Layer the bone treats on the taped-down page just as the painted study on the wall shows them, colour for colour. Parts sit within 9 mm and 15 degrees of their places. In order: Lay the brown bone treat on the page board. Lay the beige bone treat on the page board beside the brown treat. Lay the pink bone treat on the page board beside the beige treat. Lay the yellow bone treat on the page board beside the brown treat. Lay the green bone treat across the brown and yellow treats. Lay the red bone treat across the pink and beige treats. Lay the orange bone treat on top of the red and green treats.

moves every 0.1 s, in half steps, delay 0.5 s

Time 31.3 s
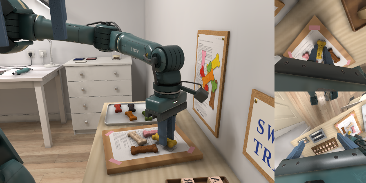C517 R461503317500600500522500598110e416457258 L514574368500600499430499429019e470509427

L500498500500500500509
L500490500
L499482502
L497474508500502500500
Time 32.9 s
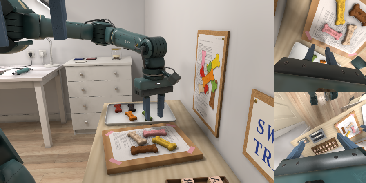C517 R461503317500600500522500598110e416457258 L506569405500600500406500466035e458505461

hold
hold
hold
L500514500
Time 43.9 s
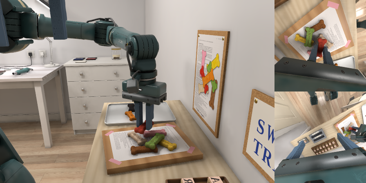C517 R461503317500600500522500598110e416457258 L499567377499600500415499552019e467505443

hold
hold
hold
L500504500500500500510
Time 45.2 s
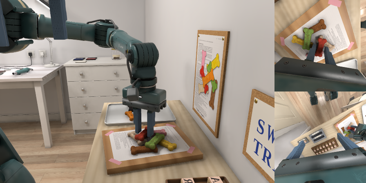C517 R461503317500600500522500598110e416457258 L499570378499600500415499552028e467505444

L474500602500438500500
L475504600500438500500
L476512594500444500500
L480516584500450500500
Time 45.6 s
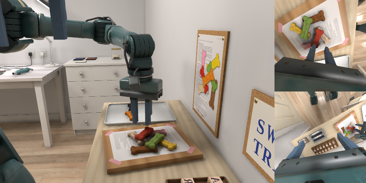C517 R461503317500600500522500598110e416457258 L497567386500600501407499536032e464503452

L485514557500466500500
L494510529500482500500
L498504511
hold
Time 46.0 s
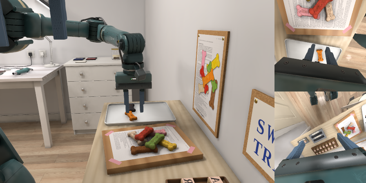C517 R461503317500600500522500598110e416457258 L490567410500600500401500485035e448503473

hold
hold
hold
L500514500
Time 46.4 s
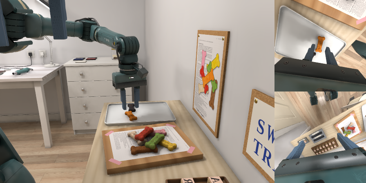C517 R461503317500600500522500598110e416457258 L488570421500600500407500464035e443503479

L500530500
L500536500
L502534501
L500524500499500502500
L500510500500500500480
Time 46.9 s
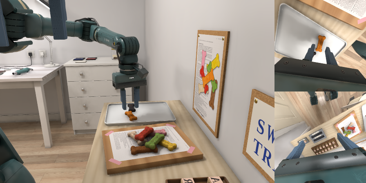C517 R461503317500600500522500598110e416457258 L488571421500600501407500464035e443503479

L500504500500500500500
hold
hold
L500492500
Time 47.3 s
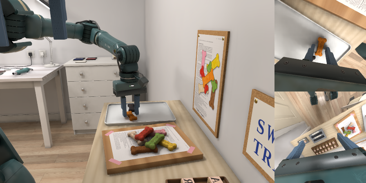C517 R461503317500600500522500598110e416457258 L488578421499600500407499464035e443505478

L500478496500500500495
L505454484500496500500e508484495
L510438466500492500500e522476483
L518444438500484500500e543484461
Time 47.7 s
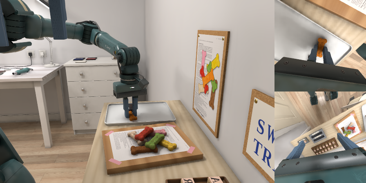C517 R461503317500600500522500598110e416457258 L488578421499600500407499464019e443505478

L526460414500478500500e555500443
L530480400500476500500e562508423
L530496396500476500500e562508414
L528500395500474500500e557504410
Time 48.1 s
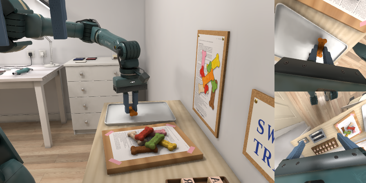C517 R461503317500600500522500598110e416456258 L488571419499600500408500462019e444504477

L529500398498474499500
L527500404499476497500
L524498416499480497500
L517498442500486500500
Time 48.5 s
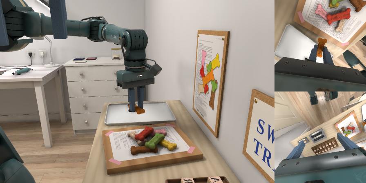C517 R461503317500600500522500598110e416456258 L494564400499600501415499448019e455502466

L509500470500492500500
L505500489
hold
L500500500
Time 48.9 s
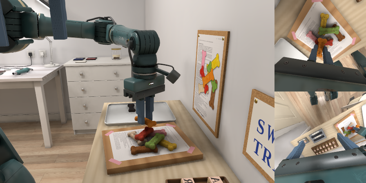C517 R461503317500600500522500598110e416456258 L501564376499600501427500431019e467504442

hold
L499502502
L499510502
L499518502
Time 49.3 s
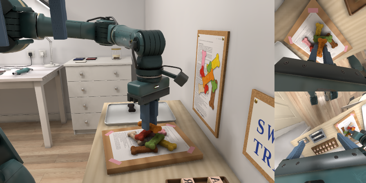C517 R461503317500600500522500598110e416456258 L503564372499600501430500429019e469504437

L500522500499498502500
L500524500
L498518499500500500500
L500510500
hold
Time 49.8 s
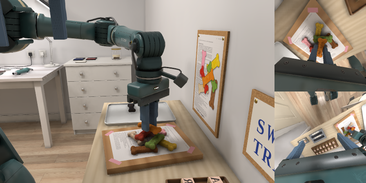C517 R461503317500600500522500598110e416456258 L502565373499600501430500429019e468504438

L500504500
hold
hold
L500504500500500500510
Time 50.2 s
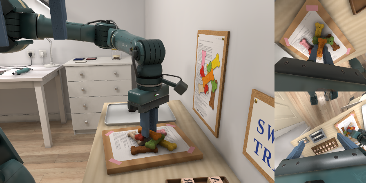C517 R461503317500600500522500598110e416456258 L502569373499600500430499428019e468507437

L500500500500500500509
L500490500
L497472501
L486442500
L471416498
L455404496
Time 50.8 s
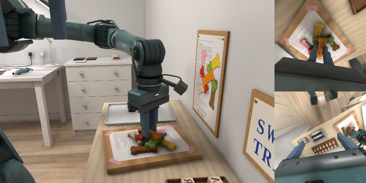C517 R461503317500600500522500598110e416457258 L502570373499600500430499428025e468507437

L446410496500500500540
L456434498500500500540
L475460498499500502540
L491482499501500503536
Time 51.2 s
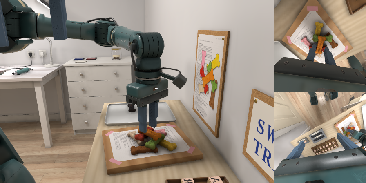C517 R461503317499600500522500598110e416456258 L500560372499600500430499428028e468501439

L497494501
hold
hold
hold
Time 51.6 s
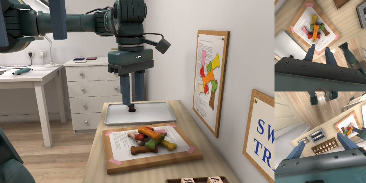C517 R461503317500600500522500598110e416457258 L490544372500600500430500429043e468495442

hold
hold
hold
hold
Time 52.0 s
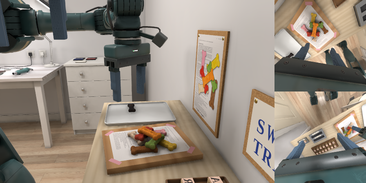C517 R461503317500600500522500598110e416457258 L490542372499600500430499429074e468495442

hold
hold
hold
hold
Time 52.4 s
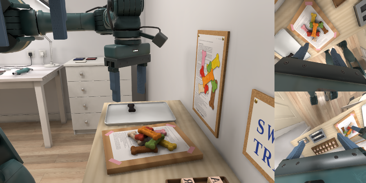C517 R461503317500600500522500598110e416456258 L490542372499600500430499429075e468495442

hold
hold
hold
hold
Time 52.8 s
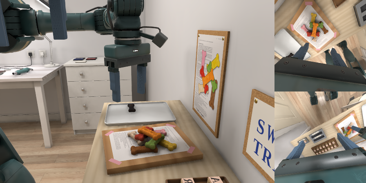C517 R461503317500600500522500598110e416456258 L490542372499600500430499429075e468495442

done
